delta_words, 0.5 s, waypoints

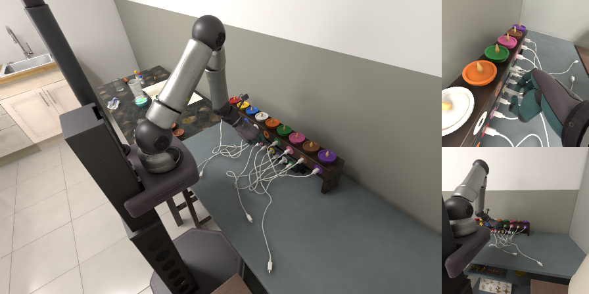R 87 700 836, 38 89 26, 56 0 -83, 2, tips 18 35 107, 18 58 108, 7 45 63, -10 43 56, -22 42 51. Base. Camera 801, -9 65 75, 99 13 0

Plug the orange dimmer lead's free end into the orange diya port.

R right 15 up 1 away 10 ccw 1 close 2t503523484i505477482m500499500r500500500l500500500 B500500500
